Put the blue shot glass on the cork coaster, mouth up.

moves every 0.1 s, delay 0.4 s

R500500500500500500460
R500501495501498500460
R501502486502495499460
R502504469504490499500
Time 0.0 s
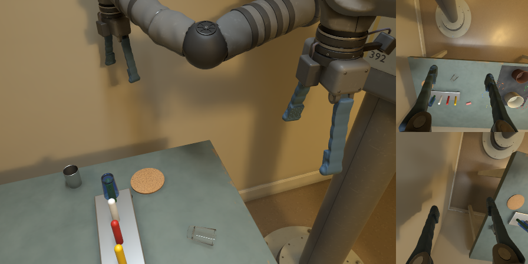C540 R443620459500600500565500424124e504575405 L547594348500600500521500402124e611520295

R503505452506485498460
R504507437508480497470
R505508429509478496500
R505509426510476496500
R505509425510476496500
R505509423510475497500
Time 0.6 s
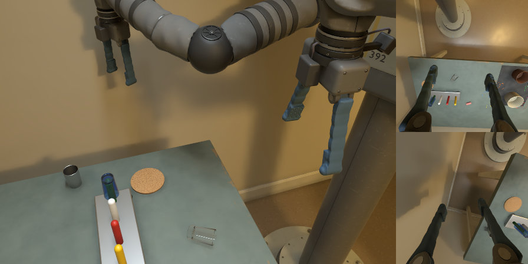C540 R444621452501600503571502430081e507576400 L547594348500600500521500402124e611520295

R505509423509476497500
R505509423509476497500
R505509423509476496500
R505509423509475496500
R505509423509475496500
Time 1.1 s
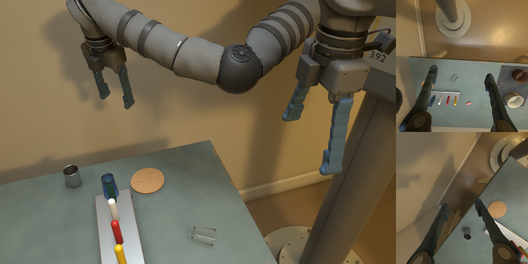C540 R445624424503599517589505455068e520580387 L547594348500600500521500402124e611520295

R505509424509475497500
R505509424509476497500
R504508431508478498500
R503507441507481498500
R502505458504486498500
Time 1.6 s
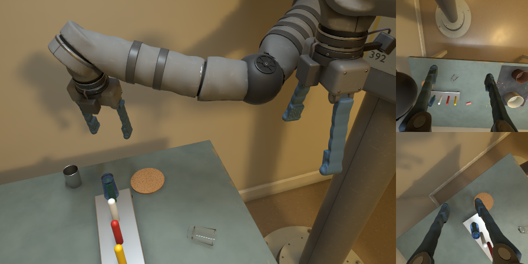C540 R447628395500595530599504487068e529581381 L547594348500600500521500402124e611520295

R501502475
R500501488
hold
hold
hold
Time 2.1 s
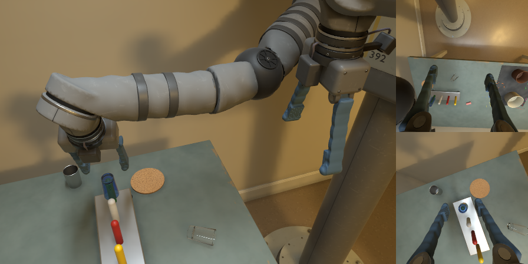C540 R449631370494591540599500515068e527577381 L547594348500600500521500402124e611520295

R500500500500500500500
hold
R500500500
hold
R499506502
R499517506
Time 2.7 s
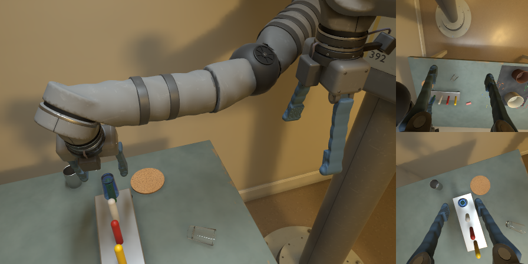C540 R449631367493591540598500518068e526576382 L547594348500600500521500402124e611520295

R499527509
R499533511500500500460
R499529509500500500460
R500521506500500500460
hold
R500505502500500500460
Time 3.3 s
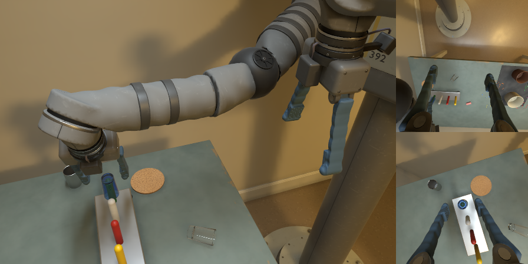C540 R449636369493591540598499518068e526578382 L547594348500600500521500402124e611520295

R500502501500500500460
hold
hold
hold
hold
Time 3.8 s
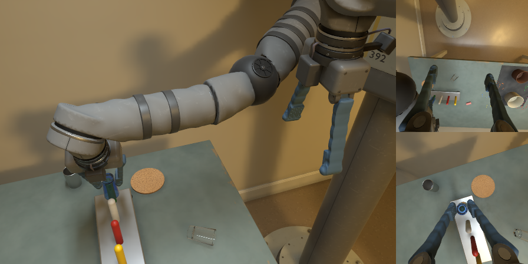C540 R448642371493591540598499518029e527583383 L547594348500600500521500402124e611520295

R500496500 L495501499502498501460
R500489500 L490503498505496503460
R500475500 L480506496511493505460
R500462499 L472509495515490508500
R501455498498500499500 L465511493519488510500
R502455497496501498500 L462511493520486511460
R505465494490503494500 L460511492521486511483
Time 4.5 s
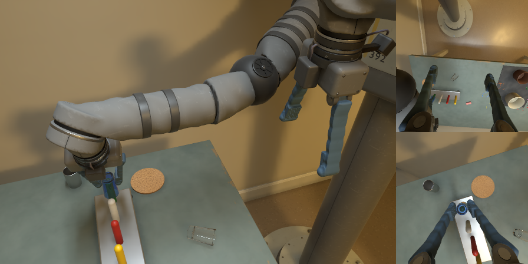C540 R448641371493591540598499518029e527583383 L546594348498600503523503403124e611521294

R507475491485505491500 L460511492521485512500
R509485487481506489500 L459511491521485512500
R510489486478506487500 L459510491521485512500
R510491485477506487500 L459510491521485512500
R510492485477507486500 L459510491521485512500
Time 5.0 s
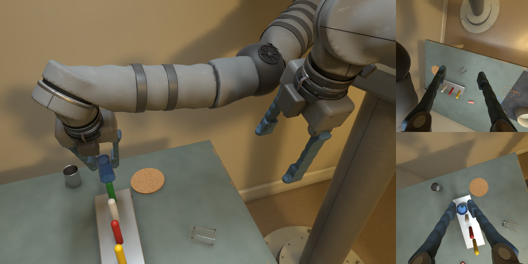C540 R449626369496594535598498517029e528576380 L532598346484595525536529412077e614534287

R511492484476507486500 L460510491521485512500
R511491484476507486500 L460510491521485512500
R510491484476507487500e491486506 L459510491521485512500
R510491484477507487500 L459510491521486512500
R510491484477507487500 L459510490521485511500
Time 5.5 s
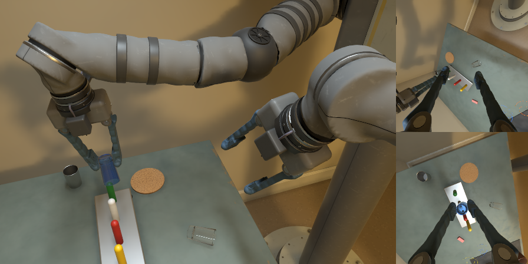C540 R453622364514599507598485511029e524569382 L517602342464582545545557432068e617552281

R510491484477506487500 L459510490521485512500
R510490485476506487500e491484507 L460510490521485512500
R510490485476506486500e490479508 L460509490522485512500
R510489484476507486500e490475509 L460509490521485512500
R510489484477507486500e489475511 L459509489521485512500
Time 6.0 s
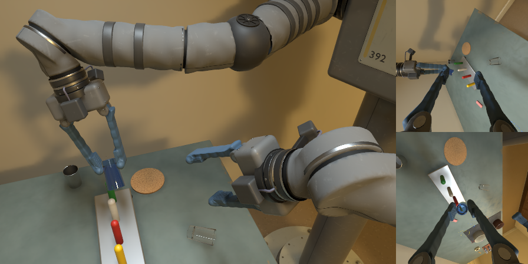C540 R457619358530592475595471509029e521564384 L501606339444561556546579460068e618570281

R510489484477507487500e489479511 L459510490521485512500
R510489485478506487500e490486511 L460510489521485512500
R508491487480505489500 L462510489521485511500
R506492490484504491500 L465509490519486510500
R504495494489503494500 L472507492515489508500
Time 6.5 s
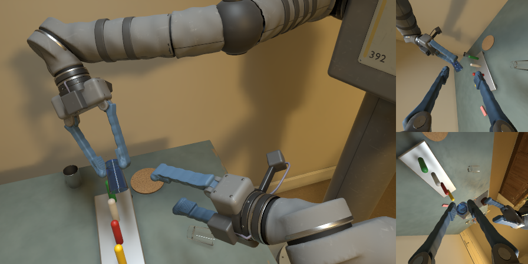C540 R461615352541573445590458512029e517557387 L486609335426535557538592492068e617589286

R502497497 L480505494511492506500
hold
L494501498503497502500
hold
hold
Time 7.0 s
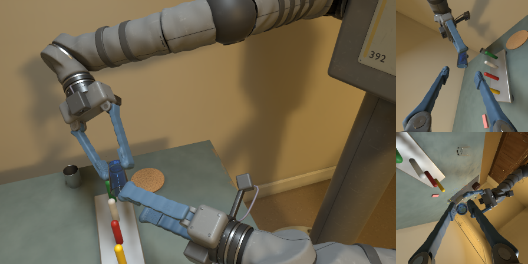C540 R463612348545553428585450517029e514554391 L473612331414512549525595520068e613607299

hold
hold
L493500510
L486500518501499500500
L479499526
L477499527501499501460
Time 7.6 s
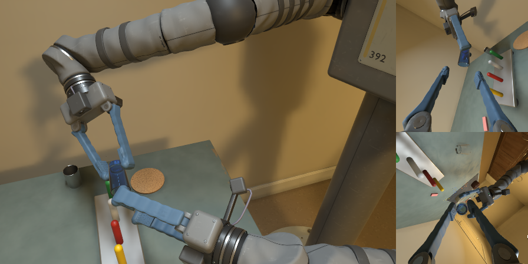C540 R464612348546551427585450517029e514554391 L470613330412508547522594525068e611610303

L482499522501500501460
L488500514501500500460
hold
L498500502500500500460
L499501501500500500460
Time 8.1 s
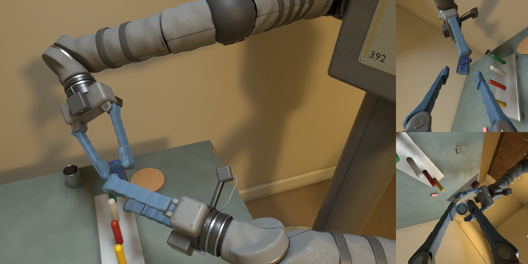C540 R464612348546551427585450517029e514554391 L465613338412507547521594526068e606610307

L500500500500500500490
L500500500500500500490
L500500500500500500490
hold
hold
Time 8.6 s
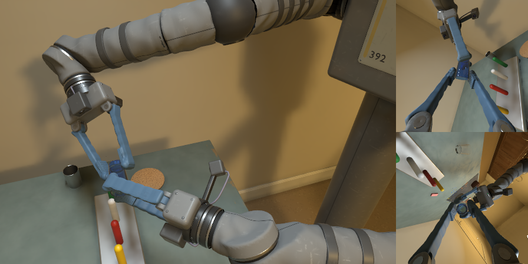C540 R463612348545551427585450517029e514554391 L462613340412507547521594527032e603610310

hold
hold
R500500500500500500539
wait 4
L500500500
hold
hold
R499498503
R496496509
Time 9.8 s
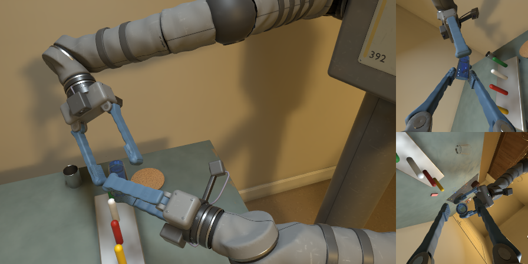C540 R464612348545551427585450517068e514554391 L462613340412507547521594527032e603610310

R491491520 L500501502498500500500
R484486534 L500503504495501501500
R478482544 L500506510490503501500
R473482550 L501510516484505502500
R469486552500500500540 L501513521480507502500
R465491552500500500540 L501514524476508502500
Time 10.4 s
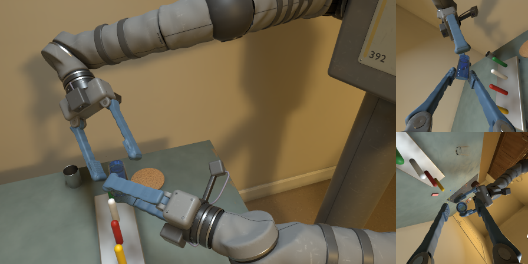C540 R462610351545551427585450517068e513553392 L462613340412507547521594526032e603610310

R463495550500500500540 L501515525475509502500
R463498547500500500540 L501516526474509502500
R467499540500500500530 L501517526474509502500
R474500532 L501517526474509502500
R482500521 L501516525474509502500
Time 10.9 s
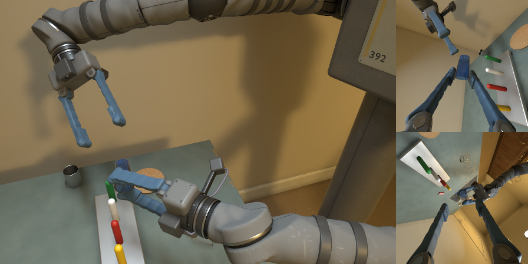C540 R451605370545551427585450517081e503549406 L463617347415516550519598502032e602607309

L502516525474509502500
R496500505 L502516525474509502500
L501516525474509502500
L501516525473509502500
L501516525473509502500
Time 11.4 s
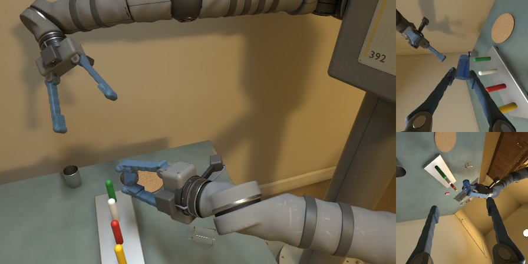C540 R440604383546551428584449518124e493556426 L463623357420531552514593467032e598601308

L501516525473509503500
L501516524474509503500
L501516524474509503500
L501516524474508502500
L501516524474508502500
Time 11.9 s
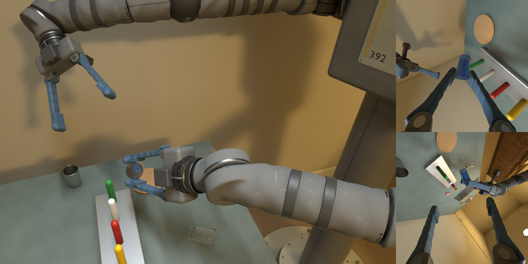C540 R440604384546551427585450517124e492557428 L463629367425546548506576436032e592592309

L501515524474508502500
L501515524473509502500
L501515524473509502500
L500515523474508503500
L500515523474508503500
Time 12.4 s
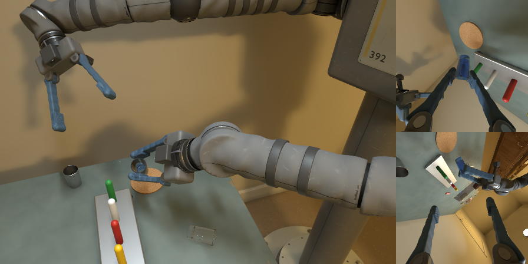C540 R440604384546551427585450517124e492557427 L464636376428558538495550414032e585583314

L500513521476507502500
L500511518480506502500
L500508514485505501500
L501506509490503501500
hold
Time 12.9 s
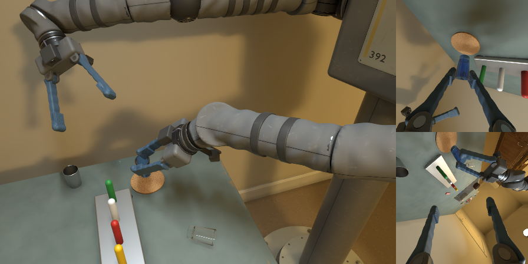C540 R440604384546551427585450517124e492557427 L464642385429566525483518403032e578576323

L500501502497501500500
L500500501
hold
hold
hold
